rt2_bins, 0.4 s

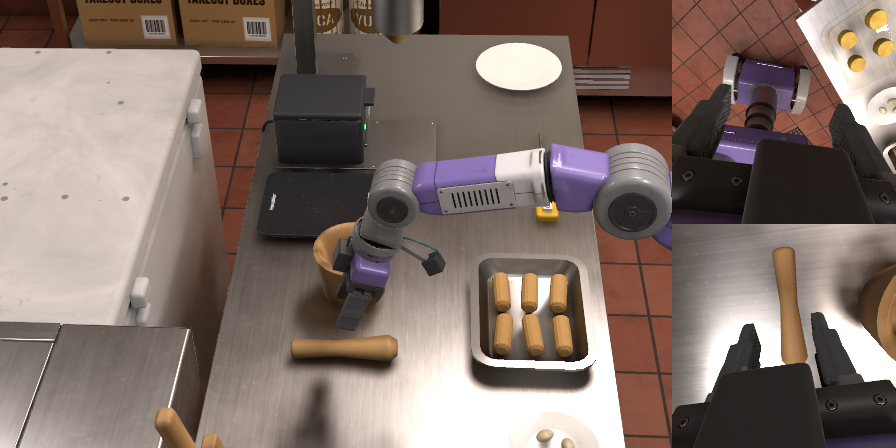R 446 -675 1009, 23 -21 -95, -65 -76 1, 50. L 465 -43 1182, 0 0 -100, 0 -100 0, 94. Camera 1160 211 2163, -47 -59 -66, -76 65 -4

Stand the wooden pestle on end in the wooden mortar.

0 132 118 109 126 123 116 120 128 128 128 128 128 128 0
